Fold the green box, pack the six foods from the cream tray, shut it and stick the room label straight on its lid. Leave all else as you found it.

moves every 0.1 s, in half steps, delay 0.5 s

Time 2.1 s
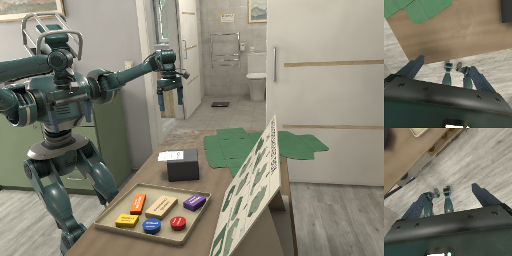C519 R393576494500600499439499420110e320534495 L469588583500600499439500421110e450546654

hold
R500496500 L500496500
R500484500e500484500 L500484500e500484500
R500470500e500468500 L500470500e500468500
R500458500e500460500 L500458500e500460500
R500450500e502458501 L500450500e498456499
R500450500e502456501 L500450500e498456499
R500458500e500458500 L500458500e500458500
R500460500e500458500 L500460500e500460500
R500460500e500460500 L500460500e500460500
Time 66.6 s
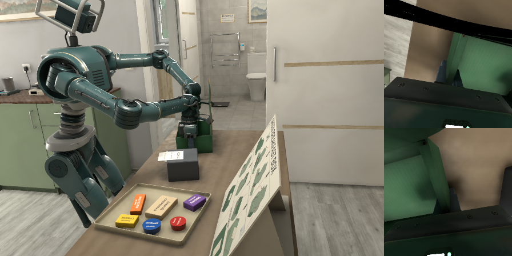C519 R489630554500600500499500400009e439570499 L494630609501600500499500400009e452543663

hold
R499500502
R499496502 L501494498
R500484500 L501480498
R503438500 L500440500
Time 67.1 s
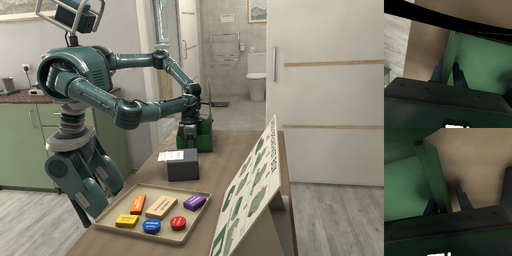C519 R489631555500600500499500400044e439570499 L493630609500600500499500400024e452543663

R502398494 L499400504
R501398471501502496500e498454466 L492392524492500501500
R503420442500506490500e480458443 L485406548482500501500
R505444412500510483500 L481420570472500502500
R504464389499512482500 L476428584466500502500e434486620
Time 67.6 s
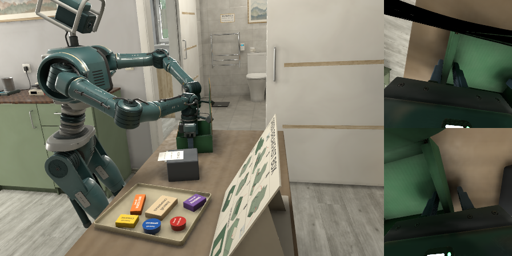C519 R489628555500600500499500400044e440570499 L493626608500600500499500400024e452542663

R503478378499516484500 L474432590466498502500e419492617
R504486376498520489500 L476436584469498502500
R505494375499522494500 L487462552479500502500
R505498375500524497500 L496488519
R506502373500526500500
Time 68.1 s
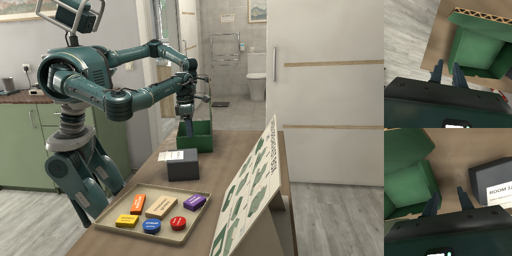C519 R490605536512599499492500400044e432558482 L489598623500598480499480402024e440529689

R505504375500526500500
R504506376498528499500e463484476 L500502500
R503514378497528500500
R504526379500528500500
R505538382500530500500
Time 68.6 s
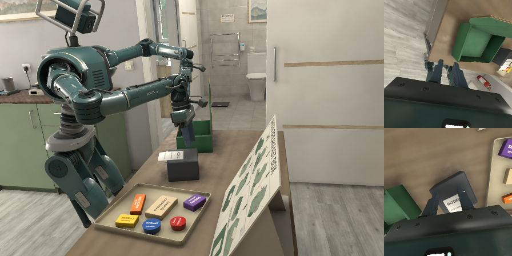C519 R491603505517598496473501404044e419556469 L486589635499594465499465406024e429530702

R505542385498532499500
R504542394498530499500
R501528434497518500500
hold
R502500501
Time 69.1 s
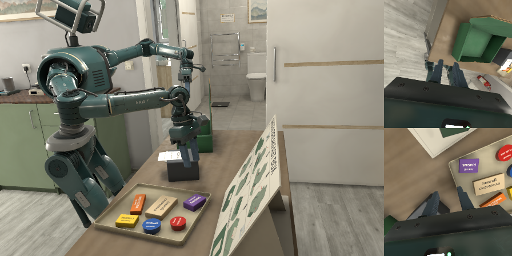C519 R492607471515599492449501414044e410553463 L486589635499594465500465406024e429530702

R500500503500500500500
hold
hold
hold
hold
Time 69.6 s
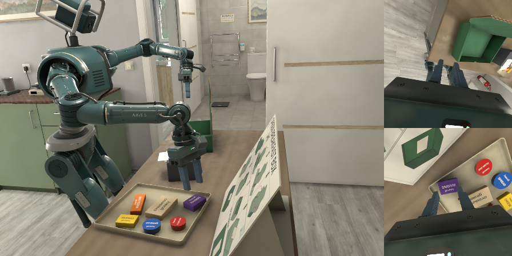C519 R492614452513598488435500424044e410555464 L486589635499594465500465406024e429530702

R502500501
L499498502
hold
L500500500
hold
R498510499500500500527
R497528498
R496542495
R496546495
R496548495
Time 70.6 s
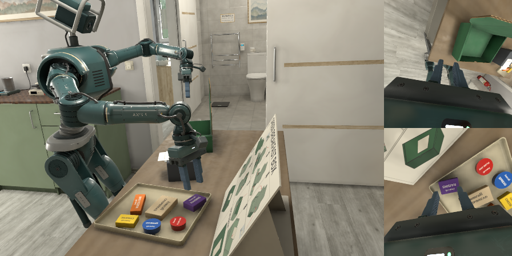C519 R492614453513598489435500424044e411555464 L486589635499594465500465406024e429530702

R500550497e505510506
R500540500
R500516500
hold
hold
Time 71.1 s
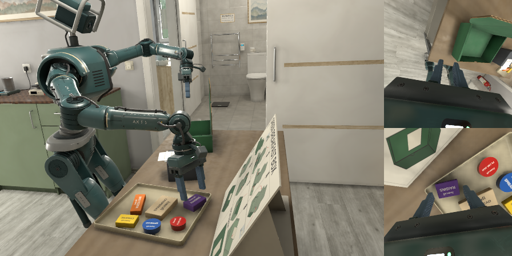C519 R492622452513598489435500424071e411558465 L486589635499594465500465406024e429530702

hold
hold
hold
hold
hold
